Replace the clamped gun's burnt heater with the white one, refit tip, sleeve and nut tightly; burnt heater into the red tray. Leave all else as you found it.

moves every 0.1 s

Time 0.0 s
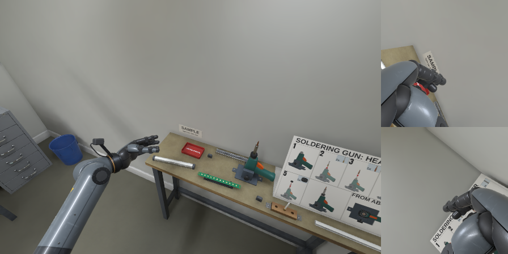C540 R617602277453494588588498547096t517487622i529606624m506607625r482607621e557600161 L468613360597499523520456413096t517513622i529394623m506393625r482393621e414623239

hold
B503500494
B512500480
B522499461
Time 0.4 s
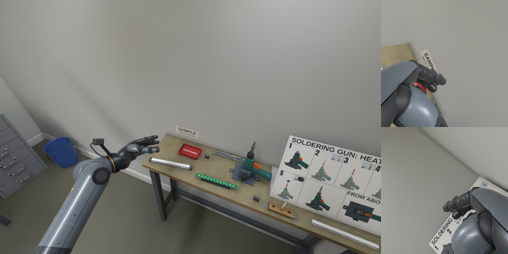C539 R618602278453494588588498547096t517487622i529606624m506607625r482607621e558600162 L468613360597499523520456412096t517513622i529394624m506393625r482393621e414623238

R502502503 L503502504 B531498446
B535498439
R502501501 B535498442
B531499450
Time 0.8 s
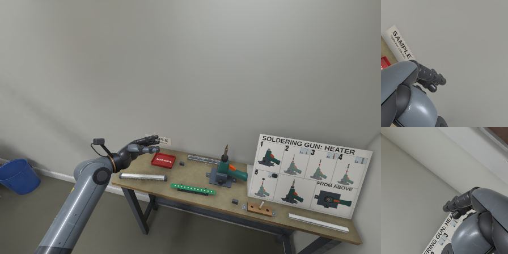C540 R618602276453495588588499547096t517487622i529606624m506607625r482607621e557600159 L468613359597499523520456413096t517513622i529394623m506393625r482393621e413623234

B523499463
R499499498 B511500481
hold
R498498498 L497498497
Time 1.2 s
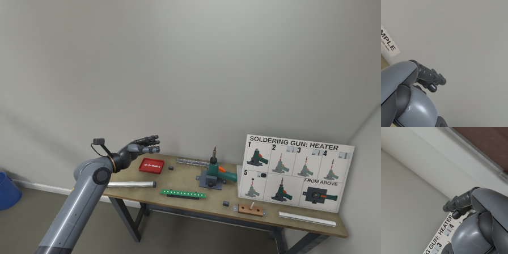C540 R618602277452494588588498548096t517487622i529606623m506607625r482607621e557600161 L468613360597499523520456413096t517513622i529394623m506393625r482393621e414623239

hold
hold
hold
hold
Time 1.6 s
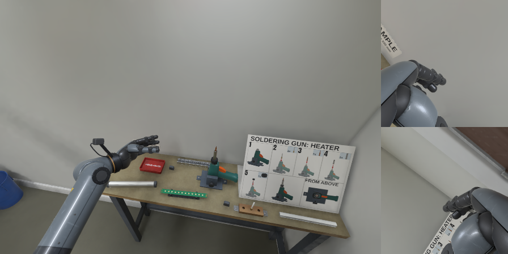C540 R617602277453494588588498547096t517487622i529606623m506607625r482607621e557600161 L468613360597499523520456413096t517513622i529394623m506393625r482393621e414623238

hold
hold
hold
hold
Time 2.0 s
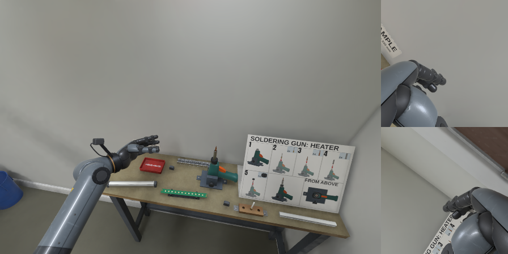C540 R618602277453494588588498547096t517487622i529606623m506607625r482607621e557600161 L468613360597499523520456413096t517513622i529394623m506393625r482393621e414623239

R500504501e500503500 L500504501e500503500
R500511500e500511500 L500511500e500511500
R500518499e500519500 L500518499e500518500
R500522500e500522500 L500522500e500522500
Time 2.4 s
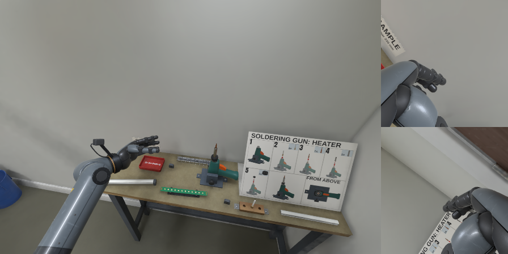C540 R617603277452494588588498547096t517487622i529606623m506607625r482607621e557599161 L468614360597499523520456413096t517513622i529394623m506393625r482393621e414622239

R500522500e500522500 L500522500e500522500
R500519500e501520499 L500519500e500521501
R500511500e501513499 L500511500e500514501
hold
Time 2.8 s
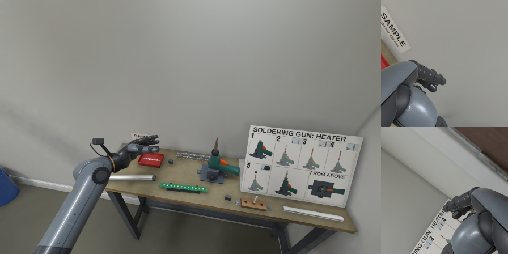C540 R617602277453494588588498547096t517487622i529606623m506607625r482607621e557600161 L468613360597499523520456413096t517513622i529394623m506393625r482393621e414623239

hold
hold
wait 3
Lr501508501
Lr503537497
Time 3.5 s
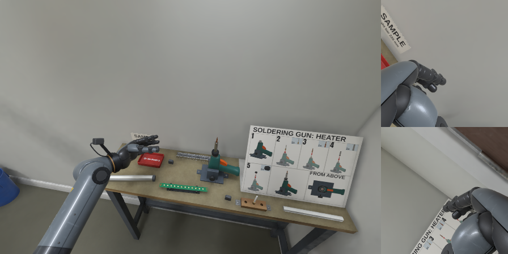C540 R617602277452494588588498547096t517487622i529606623m506607625r482607621e557600161 L468613360597499523520456413096t517513622i529394623m506393625r482395621e414623239

Lr505562472
Lr504553453
Lr501526453
hold
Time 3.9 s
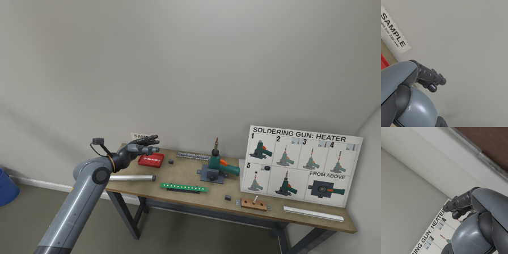C540 R617602277453494588588498547096t517487622i529606623m506607625r482607621e557600161 L468613360597499523520456413096t517513622i529394623m506393625r487460577e414623239

Lr500500491
Lr500499497
hold
Rr501492501
Rr503463497
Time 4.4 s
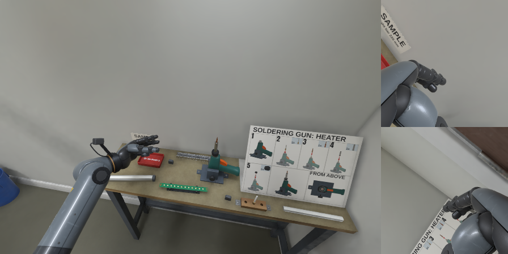C540 R617602277453494588588498547096t517487622i529606623m506607625r483601622e557600161 L468613360597499523520456413096t517513622i529394623m506393625r487459567e414623239

Rr505438472
Rr504448451
Rr501475456
Rr500495477
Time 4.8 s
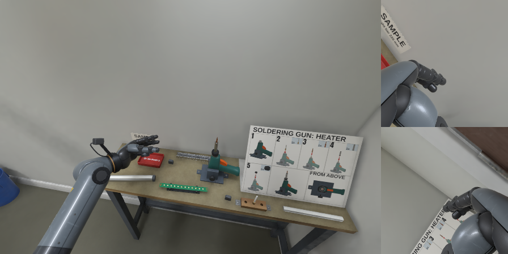C540 R617602277453494588588498547096t517487622i529606623m506607625r487540574e557600161 L468613360597499523520456413096t517513622i529394623m506393625r487459567e414623239

hold
Rr500500495
R501501502500501500500t500505502i499495501m500494500 L501501501501501501500t500495502i499505501m500506500
R502502505499504500500t500511502i499489501m500489500 L502502502502503502500t500489502i499511501m500511500
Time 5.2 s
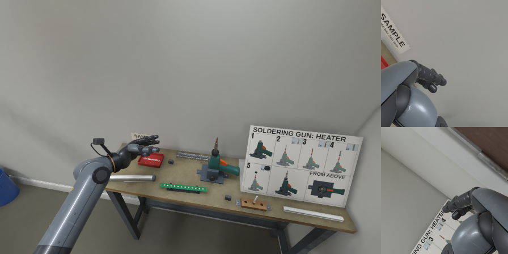C540 R618602278454494588589498546096t517490623i529602625m506603625r487540568e557600161 L468613360598500522520457412096t517510623i529398625m506397625r487459567e414623239

R503506513499508501500t500511502i499489501m500488500r500500499 L505503505504507504500t500489502i499511501m500512500
R503509523499512501500t500511500i499488500m500488500 L508506509507511507500t500489500i499512500m500512500
R499511537499513501500t500510500i499489500m500488500e497522520 L512509513510515510500t500490500i499511500m500512500
R491513551499510501500t500509500i499489500m500488500e502528529 L515511515512518513500t500491500i499511500m500512500
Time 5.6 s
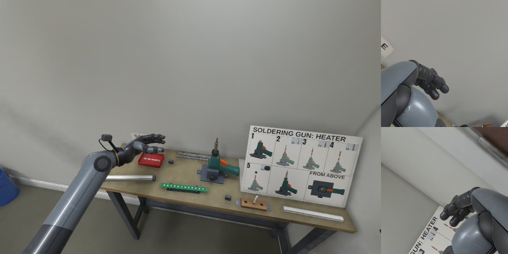C540 R619607290469495595595501531066t517504624i527586625m506587625r487540567e555607167 L473617363599510504507470405066t517496624i527414625m506413625r487459567e409621248

R482513559t500511500i499489500m500488500 L517511516513520514500t500489500i499511500m500512500
R476510561499500499500t500510500i499490500m500489500 L518511516514521514500t500490500i499511500m500512500
R471507560499496498500t500509500i500495500m500495500 L517510516514521515500t500491500i499512500m500512500
R467504558499493498500t500502500i500497500m500498500 L518510515514521515500t500491500i499506500m500505500
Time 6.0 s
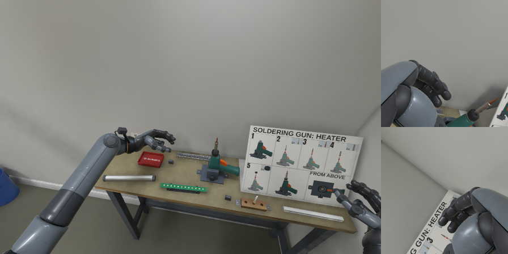C540 R607610316467496594594500533044t517516624i526576625m506576625r487540567e558620183 L480622369592533478480489403039t517484624i526428625m506428625r487459567e408616267

R464501556498490497500t501518497i499489498m500490497r500500498 L517509514513519513500t500490500i500505500m500505500
R462500554497489495500t500502500i500499500m500498500r500500499 L515508512511517512500t500490498i499507498m500507498r500500499
R461499551497487493500t500511498i500495499m500495499 L511506509508513510500t500499500i500502500m500502500
R458497550497486492500t499494501i500505501m500504502r500500501 L508504506506509506500t500496499i500502500m500502500
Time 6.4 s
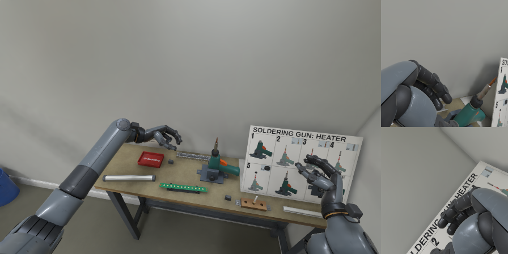C540 R590610340451503587587493549029t517525623i526570624m506571624r487540566e570625199 L486626373578550464459498409027t517476623i525433624m506433624r487459566e412610282

R455497548495485491500m500503501 L505503503504505504500t502480495i499509498m500508498r500500498
R452497546494484489500t500494501e559484544 L503501502502503503500t500499500i500499500m500499500r500500501
R450499543492482487500i500501500e567471550 L501501501
R449501541490480485500 L501500500501501500500t499511502r500500501
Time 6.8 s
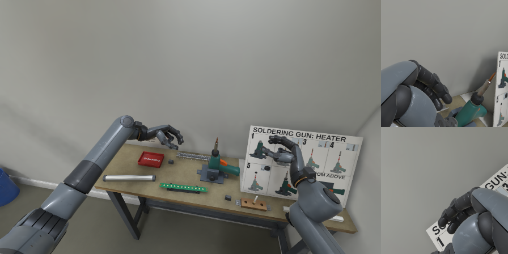C540 R567610360433520571570486570039t517519624i526574625m506574625r487540567e593619218 L487627374575554462455500411023t517472623i525433624m506432624r487459567e414609285

R451504535487479483500
R457507526485480482500
R466510518483482482500e541421560
R477512509482485484500
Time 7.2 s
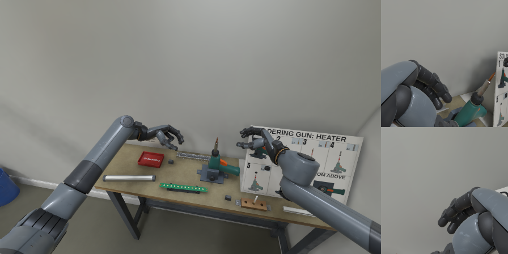C540 R548614369425550543543489589039t517519624i526574625m506574625r487540567e615592245 L487627374575554462455500411027t517475623i525432625m506432624r487459567e414609285

R487511502484489486500
R494509500487493490500
R496506500491495494500
R498503500495497496500 L500500500
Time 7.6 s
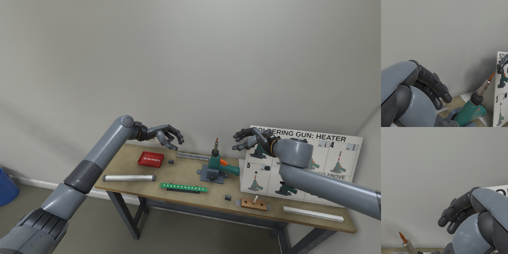C540 R545618369429565526533499594039t517519624i526574625m506574625r487540567e619570259 L487627374575554462455500411027t517475623i525432625m506432624r487459567e414609285

R499501500497498497500
hold
R498500500
hold
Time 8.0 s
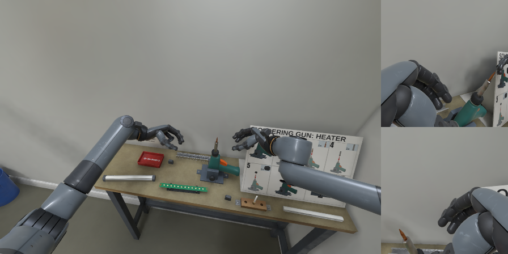C540 R545618369430567524532500595039t517519624i526574625m506574625r487540567e619567260 L487627374575554462455500411027t517475623i525432625m506432624r487459567e414609285

hold
hold
Re500512495
Re499523492
R500500499e497528491
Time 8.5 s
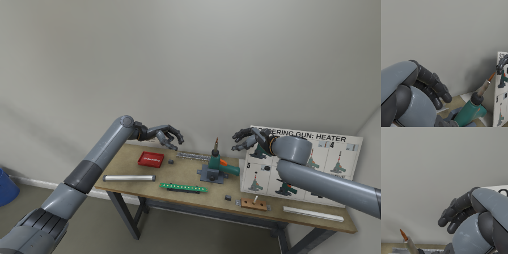C540 R545618369429567523532500595039t517519624i526574625m506574625r487540567e618572259 L487627374575554462455500411027t517475623i525432625m506432624r487459567e414609285

Re495529491
R501500500e493531491
Re491532491
Re487535491
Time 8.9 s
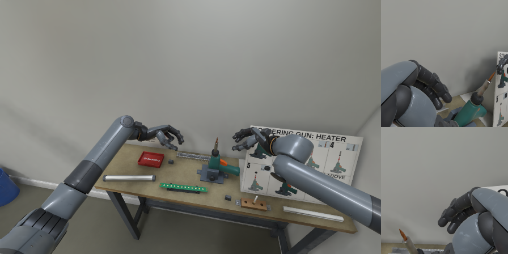C540 R545618369429567523531500595039t517519624i526574625m506574625r487540567e615585255 L487627374575554462455500411027t517475623i525432625m506432624r487459567e414609285

R500499500e483538491
Re479539491
Re474539492
Re469538494
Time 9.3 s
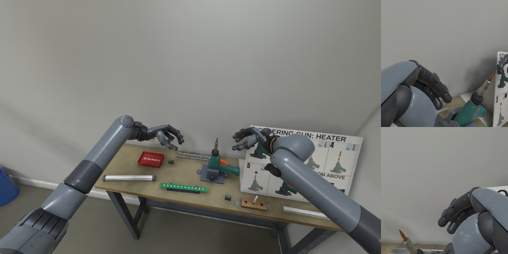C540 R545618369429567523531500595039t517519624i526574625m506574625r487540567e607601251 L487627374575554462455500411027t517475623i525432625m506432624r487459567e414609285

R500500501e464537495
Re462533496
Re473521498
hold
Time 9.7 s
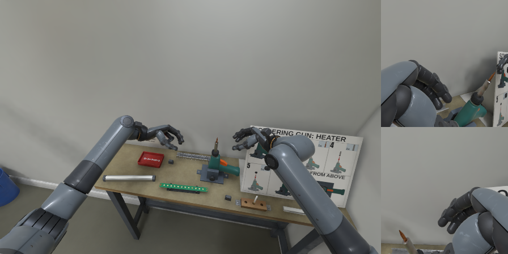C540 R545618369429567523531500595039t517519624i526574625m506574625r487540567e593614250 L487627374575554462455500411027t517475623i525432625m506432624r487459567e414609285

hold
hold
R498501501500499498500
R494503503500496496500
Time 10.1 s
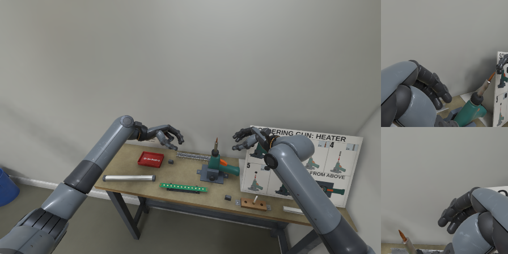C540 R545619370430568523531500595039t517519624i526574625m506574625r487540567e592614250 L487627374575554462455500411027t517475623i525432625m506432624r487459567e414609285

R489506505499491492500
R484509508499486488500
R480511511499482485500
R478513511498481484500
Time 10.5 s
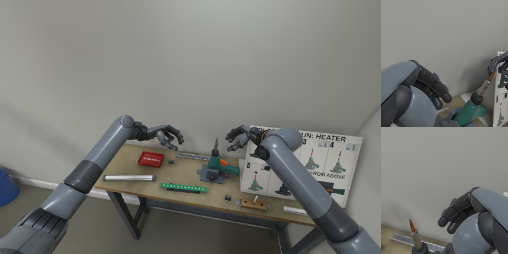C540 R538623372439579509511498599039t517519624i526574625m506574625r487540567e593609260 L487627374575554462455500411027t517475623i525432625m506432624r487459567e414609285

R479515509498483485500
R482516506499487488500
R486516503500493493500
R490514500500498498500
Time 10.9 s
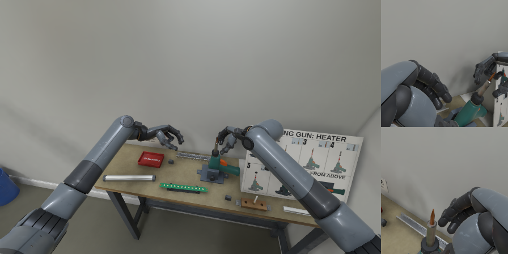C540 R531630375453588496492500600039t517519624i526574625m506574625r487540567e590604269 L487627374575554462455500411027t517475623i525432625m506432624r487459567e414609285

R494511499
R497506499
R498503500
hold
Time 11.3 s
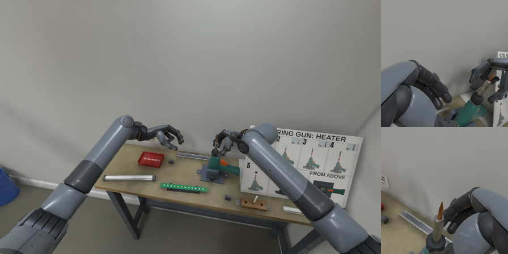C540 R529633375453588496492500600039t517519624i526574625m506574625r487540567e589605269 L487627374575554462455500411027t517475623i525432625m506432624r487459567e414609285

hold
hold
R499502499t500504499i500498499m500498499
R497505500t501514497i499493499m500493498r500500498
R496507500t500504500i500498500m500498500r500500499
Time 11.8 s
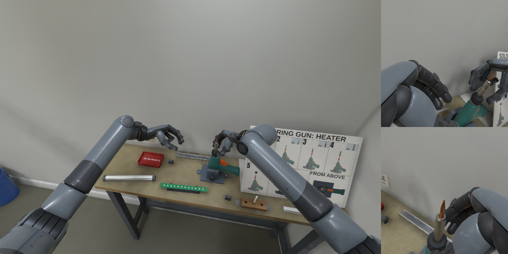C540 R529634375453588496492500600035t517522623i526573624m506573624r487540567e588605269 L487627374575554462455500411027t517475623i525432625m506432624r487459567e414609285

R496507500t501512498i500494499m500494499r500500498
R497506500t499496501i500501500m500501501r500500501
R498504500500501500500t499495501
R498503500500509500500t499494501i500502501m500503501
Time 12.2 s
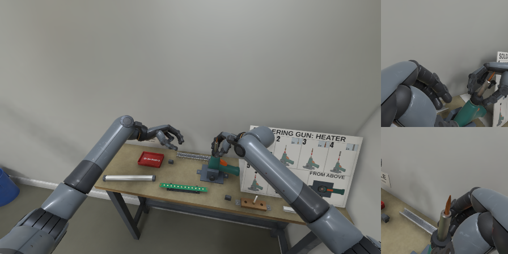C540 R527637375453588497492500600030t517524623i526570624m506570624r487540566e587606269 L487627374575554462455500411027t517475623i525432625m506432624r487459567e414609285

R498501499500520500500t500497500
R498500497500530500500t501500500
R499499496500538500500
R499498496501542500500t500501500
